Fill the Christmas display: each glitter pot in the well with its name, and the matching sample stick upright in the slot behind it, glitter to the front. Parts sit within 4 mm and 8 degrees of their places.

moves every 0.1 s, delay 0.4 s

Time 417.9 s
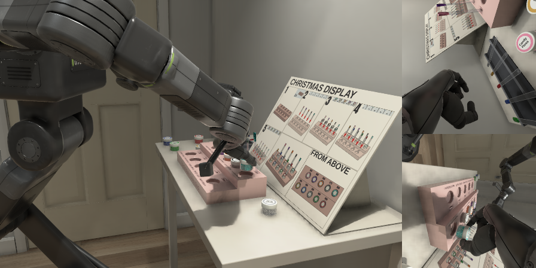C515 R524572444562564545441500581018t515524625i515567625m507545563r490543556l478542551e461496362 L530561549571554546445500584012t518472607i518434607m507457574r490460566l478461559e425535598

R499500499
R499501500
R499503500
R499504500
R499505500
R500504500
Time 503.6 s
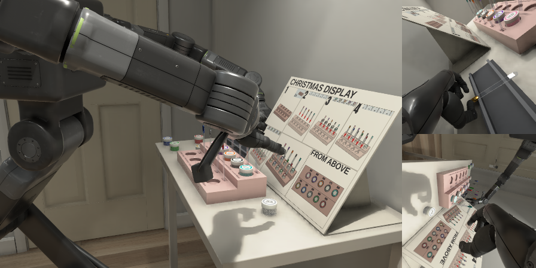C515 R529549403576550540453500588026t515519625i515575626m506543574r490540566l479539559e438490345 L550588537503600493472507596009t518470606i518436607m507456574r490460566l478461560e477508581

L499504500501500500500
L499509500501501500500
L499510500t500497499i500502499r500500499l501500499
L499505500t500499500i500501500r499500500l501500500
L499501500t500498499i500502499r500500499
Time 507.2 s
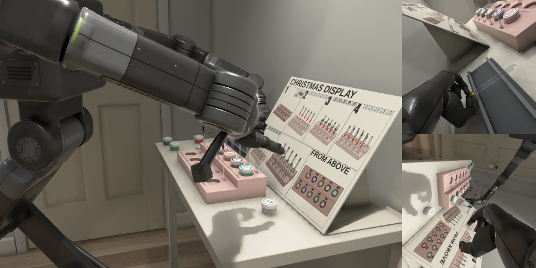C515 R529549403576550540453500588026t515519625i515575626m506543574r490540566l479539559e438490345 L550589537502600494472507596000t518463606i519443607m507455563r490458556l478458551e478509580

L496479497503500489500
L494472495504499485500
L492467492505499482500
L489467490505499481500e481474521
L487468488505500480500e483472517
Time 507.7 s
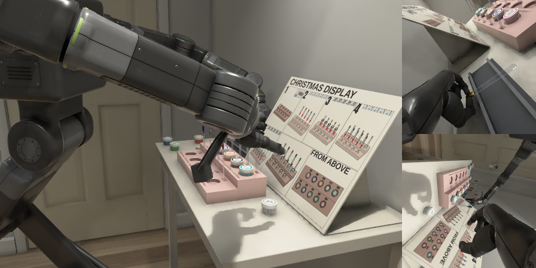C515 R529549403576550540453500588026t515519625i515575626m506543574r490540566l479539559e438490345 L550586537508600496473506596000t518463606i519443607m507455563r490458556l478458551e475506584

L485471487504500481500
L486475488503500485500
L488483491502500490500
L490487492502500492500
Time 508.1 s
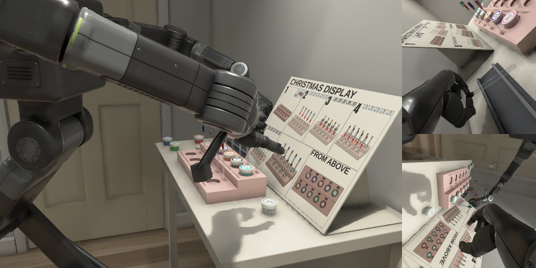C515 R529549403576550540453500588026t515519625i515575626m506543574r490540566l479539559e438490345 L548573534533594503473506596000t518463606i519443607m507455563r490458556l478458551e466495593

L490489492502500492500
L488486490503500489500
L484484489504499486500
L481481488505499484500e480527511
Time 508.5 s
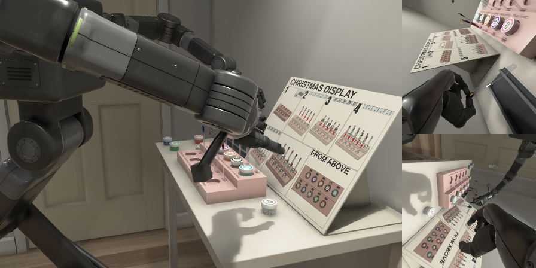C515 R529549403576550540453500588026t515519625i515575626m506543574r490540566l479539559e438490345 L543564530551586507474507596000t518463606i519443607m507455563r490458556l478458551e462488596

L478480486505499482500e483523508
L476482484505499480500
L473484481505499479500
L472487482505499480500
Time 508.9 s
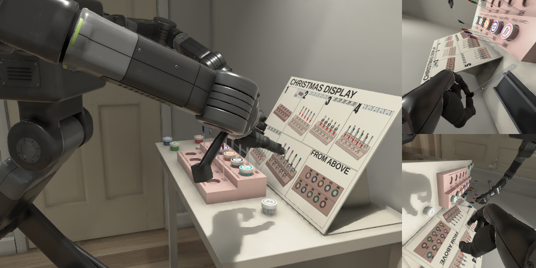C515 R529549403576550540453500588026t515519625i515575626m506543574r490540566l479539559e438490345 L538558525564576511475507597000t518463606i519443607m507455563r490458556l478458551e456496600

L471489482505500480500
L470492482505500480500
L469495482505499480500
L468497482506499480500
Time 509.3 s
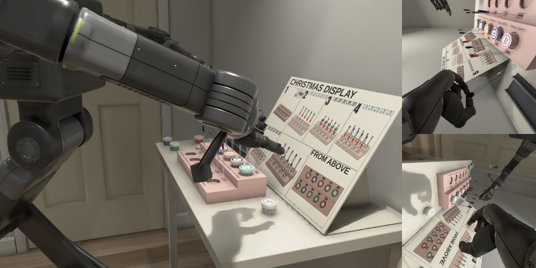C515 R529549403576550540453500588026t515519625i515575626m506543574r490540566l479539559e438490345 L530552520580558517475506597000t518463606i519443607m507455563r490458556l478458551e452502602

L468499483506499480500e511529485
L467502484505500481500e509531483
L467505485504500484500e506532483
L470509487503499488500
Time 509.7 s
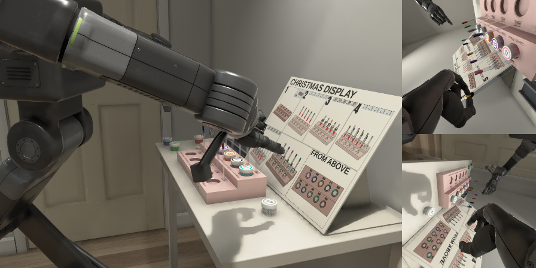C515 R528549403576550540453500588026t515519625i515575626m506543574r490540566l479539559e438490345 L517547511593529521476506597000t518463606i519443607m507455563r490458556l478458551e454513598

L476513490502499492500
L484515494
L492513497
L497509499
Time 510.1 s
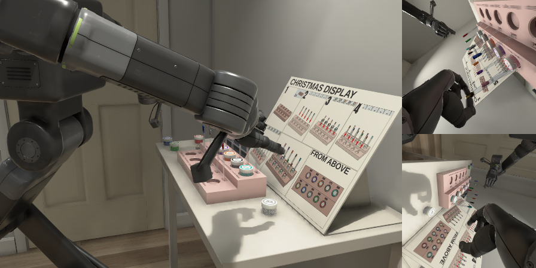C515 R528549403576550540453500588026t515519625i515575626m506543574r490540566l479539559e438490345 L504547505597505523477506597000t518463606i519443607m507455563r490458556l478458551e457525592

hold
L500501501
hold
hold
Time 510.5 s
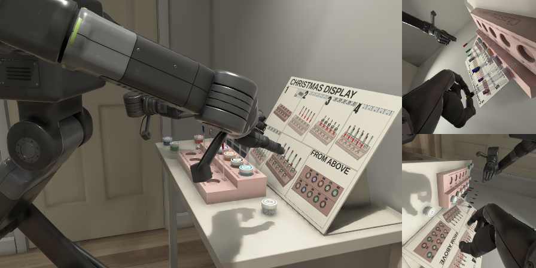C515 R528549403576550540453500588026t515519625i515575626m506543574r490540566l479539559e438490345 L498553502597500523477505597000t518463606i519443607m507455563r490458556l478458551e456531589

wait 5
L501500501503500495500
L502500502506500492500
L501500502505500494500
hold
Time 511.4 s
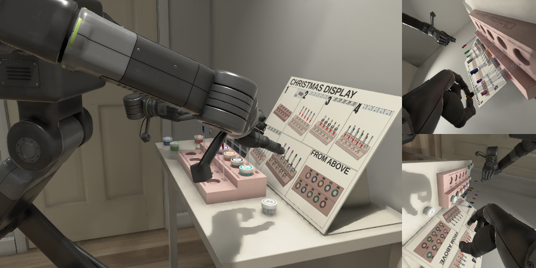C515 R528549403576550540453500588026t515519625i515575626m506543574r490540566l479539559e438490345 L498554502597500523477505597000t518463606i519443607m507455563r490458556l478458551e456531589

hold
hold
L500500500
L501502500
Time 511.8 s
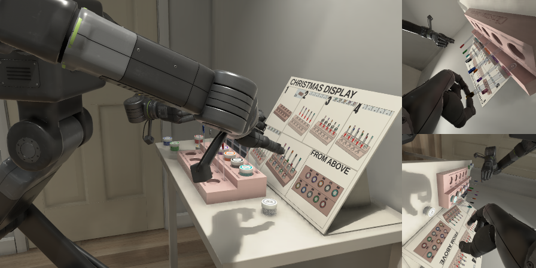C515 R528549403576550540453500588026t515519625i515575626m506543574r490540566l479539559e438490345 L498553503597491523477501597000t518463606i519443607m507455563r490458556l478458551e456532589

L501503500
L500504500
L500505500500500499500
L499506501
L499506501
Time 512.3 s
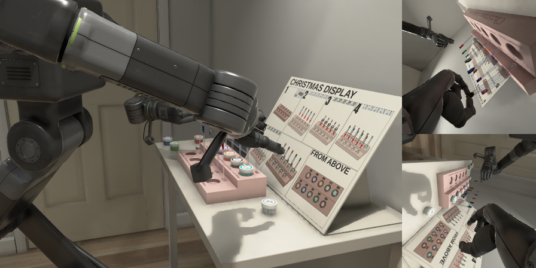C515 R528549403576550540453500588026t515519625i515575626m506543574r490540566l479539559e438490345 L499554503597491523477501597000t518463606i519443607m507455563r490458556l478458551e456532588

L498505501
L498505501499500499500
L498505502
L498505502e502500499
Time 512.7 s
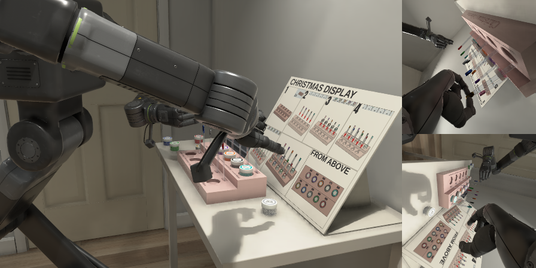C515 R528549403576550540453500588026t515519625i515575626m506543574r490540566l479539559e438490345 L499557503597490523477502597000t518463606i519443607m507455563r490458556l478458551e456533588

L499505502500500499500
L499504501
L499504500
L499504500
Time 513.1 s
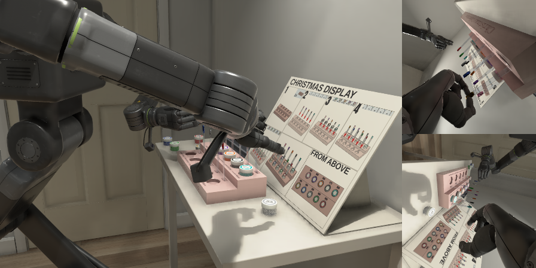C515 R528549403576550540453500588026t515519625i515575626m506543574r490540566l479539559e438490345 L498559503597490523477503597000t518463606i519442607m507455563r490458556l478458551e455534587

L500504501
L500503501
L500502501
L500499501
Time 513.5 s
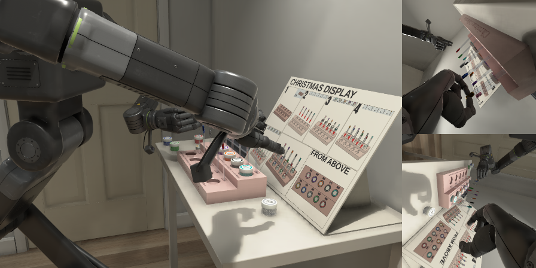C515 R528549403576550540453500588026t515519625i515575626m506543574r490540566l479539559e438490345 L498561503597489523477503597000t518463606i519442607m507455563r490458556l478458551e456534587

hold
Lt501498499i500503498r500499500
L500499500m500500502r500500502l501501501
hold
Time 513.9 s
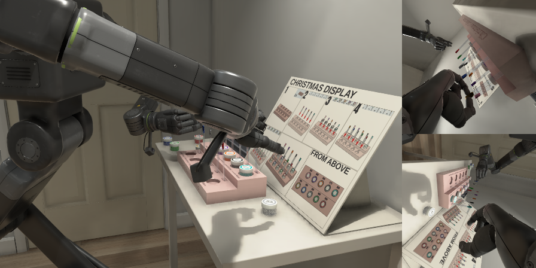C515 R528549403576550540453500588026t515519625i515575626m506543574r490540566l479539559e438490345 L498562503597489523477503597000t517463606i519443607m507455563r490458556l478458551e455535587

Lm500501503r500501502l501501502
R500498501t500498500i500502500 Lt500498499i500502499m500500501r500500501l500500501
R500496502500501501500 Lt500499500i500501500m500500499r500500499l500499500
R501497506499502501500 Lt500501500i500499500l500499499
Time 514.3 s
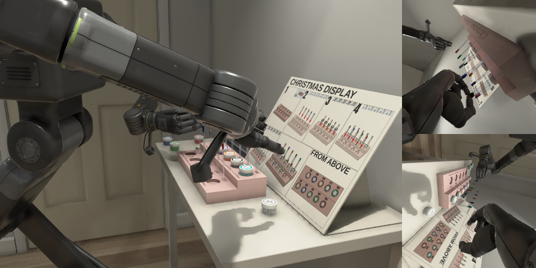C515 R528549403576550540453500588026t515519625i515575626m506543574r490540566l479539559e438490345 L498562503597489523477503597000t518463606i519443607m507455564r490458558l479459552e455535587

R503503511499503502500 Lt500502500i500498500
R504513517499504504500 Lt500503501i500497500
R505526520498506505500 Lt500503500i499497500
R506536522498506505500 L499500500t500507502i499494500m500501505r500500502l501502503
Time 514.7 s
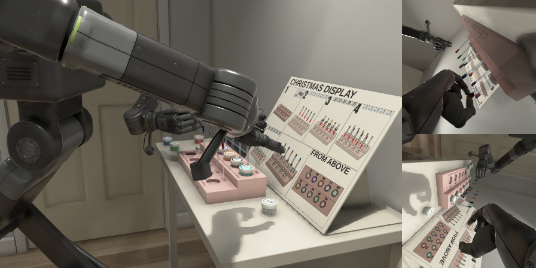C515 R529548404577551539454500589028t515517625i515577626m506544574r490540566l479539559e438489345 L498562503597489523477503597000t518463606i518443607m507455564r490458558l478459552e455535587

R506542523498507505500 L495499499m500500506r500503504l500501503
R506543521498507505500 L489499499t500505501m500500506r500501506l501503504
R504541517498507505500 L483498501t500502499i500498500m499500506l500501505
R503537513498506504500 L481499506r500499503
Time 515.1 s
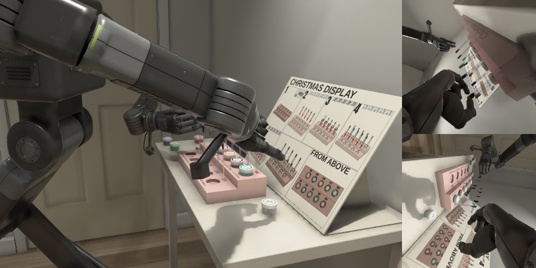C515 R531556410576556533460500592028t515517625i515577626m506544574r490540566l479539559e442491347 L498562503597489523477503597004t518466606i518440607m507456564r490458557l478459552e455535587

R501528508498504503500 L484501517499499502500r500500502
R500518504499503502500 L491505529498497505500r500500502
R500508502 L503509539496495509500m500500501l501500501
L514511543495494513500e489467524
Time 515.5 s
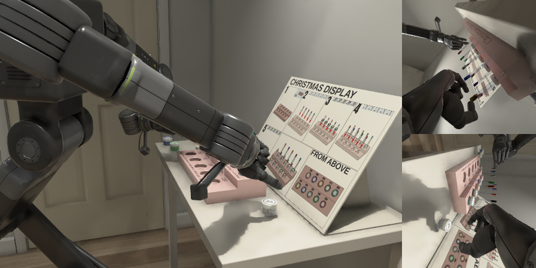C515 R533576418574563524470500595028t515517625i515577626m506544574r490540566l479539559e451501353 L492561504597489523477503597012t518472607i518434607m506456573r490459563l478461558e453536587

R500499500 L526510544494492516500r500500501e491462523
L535506542494491517500e491461520
L542500538493491517500
L545493534493491517500
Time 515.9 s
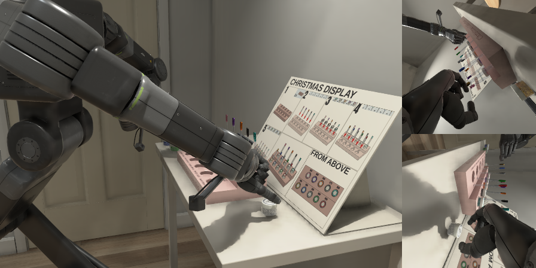C515 R533581419574564521472500596028t515517625i515577626m506544574r490540566l479539559e452504355 L492565519596502529471504596012t518472606i518434607m506457574r490459565l479461559e447527596

L547487532494491517500
L547484530494491517500
L544484527494492516500
L537486522494493513500
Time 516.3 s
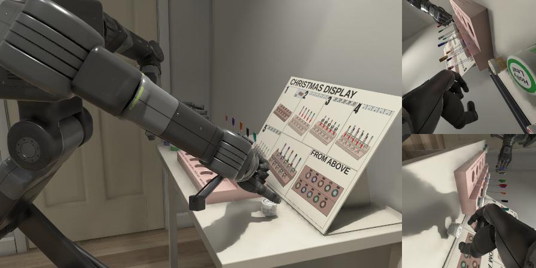C515 R533581419574564521472500596028t515517625i515577626m506544574r490540566l479539559e452504355 L506568534589524538460505591012t518472606i518434607m506457574r490459566l479461560e444515602

L527490516495495510500
L515495509497497506500
L506498504
hold
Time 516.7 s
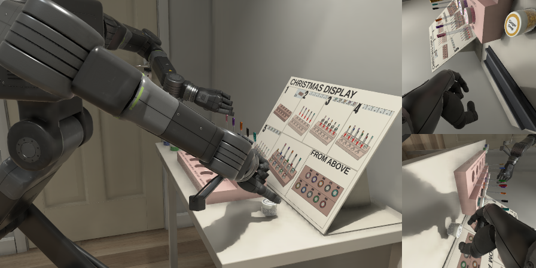C515 R533581419574564521472500596028t515517625i515577626m506544574r490540566l479539559e452504355 L526562547574549546447501585012t518472606i518434607m506457574r490459566l479461560e442502606

hold
hold
hold
hold
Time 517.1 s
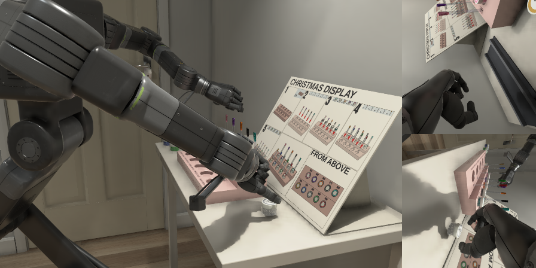C515 R533581419573564521472500596028t515517625i515577626m506544574r490540566l479539559e452504355 L530561550571554546445501583012t518472606i518434607m506457574r490459566l479461560e442501606

L499499499
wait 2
R499503499
R499508499
R499511499
R499511499t500502500i500498500 L499499499
R499508499
R500505500
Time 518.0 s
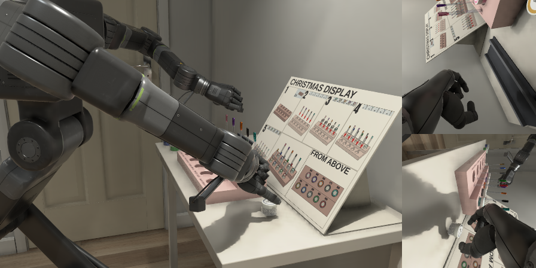C515 R533583419573564521472500596028t515517625i515577626m506544574r490540566l479539559e452505355 L530561549571554546445501583012t518472606i518434607m506457574r490459566l479461560e442502606

R500502500 L499499500
hold
hold
Rt500504500i500496500
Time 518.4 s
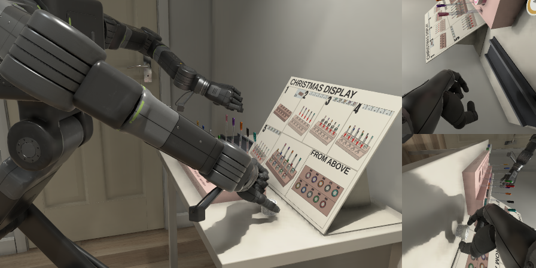C515 R533586419574564521472500596026t515519625i515575626m506544574r490540566l479539559e452508356 L530561549571554546445501583012t518472606i518434607m506457574r490459566l479461560e442502606

Rt500506500i500494500
Ri500494500
Rt500506500i500493500
Rt500504499i500495499
Rt500508498i501491498m500500498r500500498l500500499
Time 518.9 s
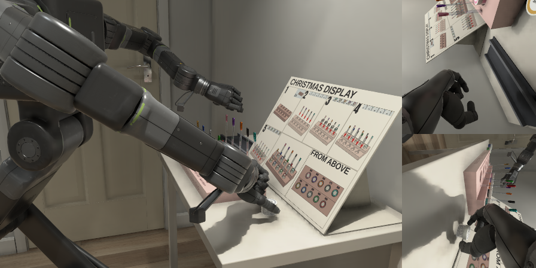C515 R533587419573564521472500596023t515521625i515574626m506544574r490540566l479539559e452508356 L530562549571554546445501583012t518472606i518434607m506457574r490459566l479461560e442502606

Rt501513496i502487496m500500497r500500497l500500497
Rt501514496m500500497l501500497
R499498500t501515497i501487497m500500497r500500497
R499495500t501514497m500500497r500500497l501501497
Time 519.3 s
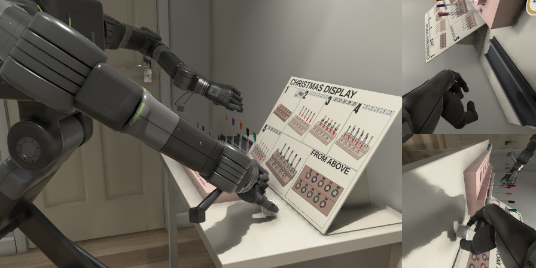C515 R533587419573564521472500596018t515524625i515570626m506544574r490540566l479539559e452508356 L530562549571554546445501583012t518472606i518434607m506457574r490459566l479461560e442502606

R499491500m500500497
R496484499i502486497m500500497r500500497
R490478499m500500497r500500497l500500498
R480475501
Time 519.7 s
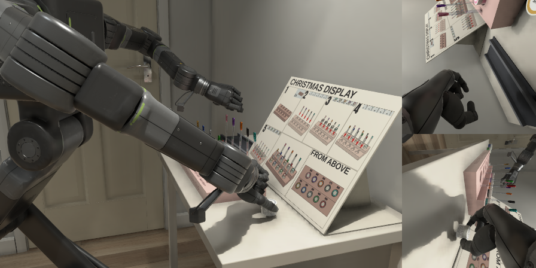C515 R533587419573564521472500596016t515525624i515569625m506544571r490540562l479539556e452508356 L530562549571554546445501583012t518472606i518434607m506457574r490459566l479461560e442502606

R469476506i502486496m500500497r500501498l500500498
R461479512
R456483518
R455488525m500501498r499501499l500501499
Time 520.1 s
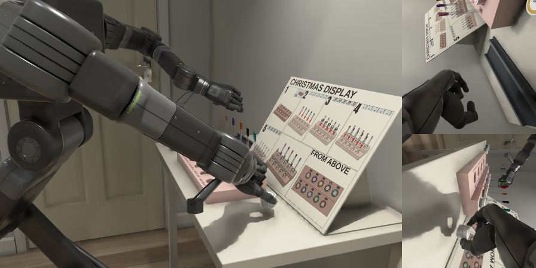C515 R531580419574564521472500596016t515525624i515569626m506544567r490540559l479540553e449502352 L530562549571554546445501583012t518472606i518434607m506457574r490459566l479461560e442502606

R459492531
R465494537
R470496542r500501499l500501499
R475497547
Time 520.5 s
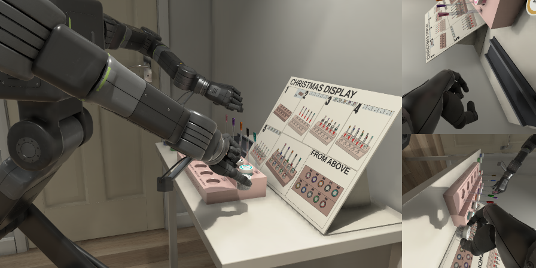C515 R514572425574564521473500596016t515525624i515569625m506544564r490541558l479540552e441496346 L530561549571554546445501583012t518472606i518434607m506457574r490459566l479461560e442502606

R481497549500499500500
R487499551e533516526
R491500551
R495504547
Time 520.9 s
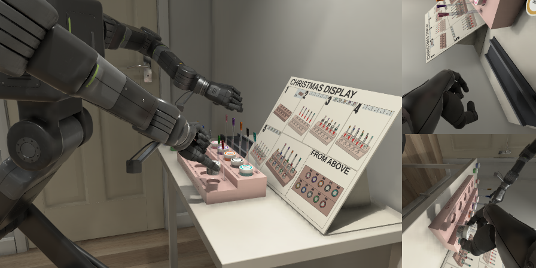C515 R501570438574564521473500596017t515525624i515569625m506545563r490542557l478541551e443496347 L530561549571554546445501583012t518472606i518434607m506457574r490459566l479461560e442502606

R498508541
R500513529
R501516517
R501514507
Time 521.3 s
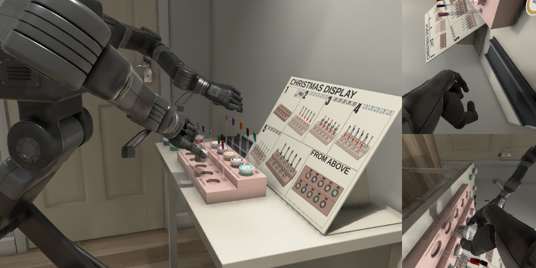C515 R495570462573565521472500596017t515525624i515569625m506545563r490542556l478542551e459504361 L530562549571554546445501583012t518472606i518434607m506457574r490459566l479461560e442502606

R500510501
R499505499
hold
hold
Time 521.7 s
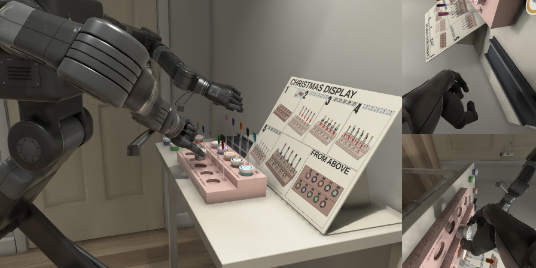C515 R495575472573565521472500596017t515525624i515569625m506545563r490542556l478542551e464510368 L530562550570554546445501583012t518472606i518434607m506457574r490459566l479461560e442502606

hold
R500500499
R501501499
R501503499
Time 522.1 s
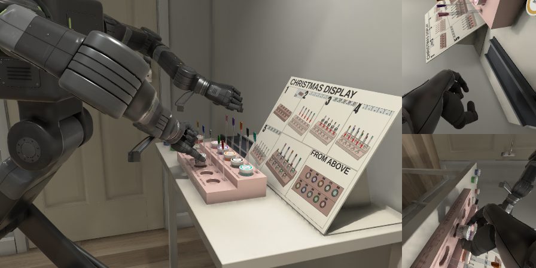C515 R495578473573564521472500596017t515525624i515569625m506545563r490542556l478542551e463513369 L530561549571554546445501583012t518472606i518434607m506457574r490459566l479461560e442502606

R500504500
R499505500
R499505500
R500505499
R500504499
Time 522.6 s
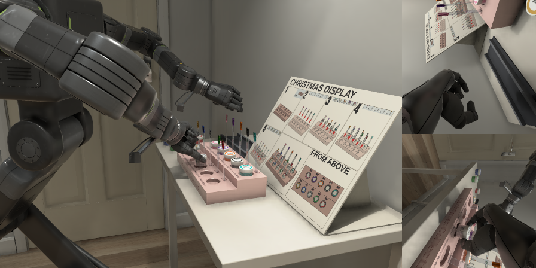C515 R496579473573564521472500596017t515525624i515569625m506545563r490542556l478542551e463514369 L530562550571554546445501583012t518472606i518434607m506457574r490459566l479461560e442502606

R500503499
hold
R500499499
R499499499
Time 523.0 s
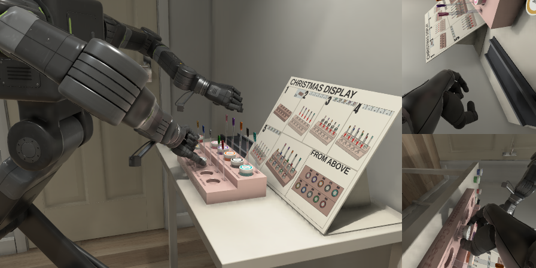C515 R495581473573564521472500596017t515525624i515569625m506545563r490542556l478542551e463516369 L530562549571554546445501583012t518472606i518434607m506457574r490459566l479461560e442502606

hold
hold
hold
hold
hold
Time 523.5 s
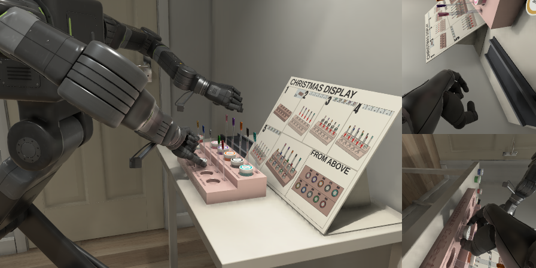C515 R496582473573564521472500596017t515525624i515568625m506545563r490542556l478542551e463516369 L530562549571554546445501583012t518472606i518434607m506457574r490459566l479461560e442502606

Lt500501502i499498503
Lt500508510i497490512
Lt502520517i497475517
Lt501533515i498466513
Lt499530508i500472505
Lt498520501
Lt497509499i501496499
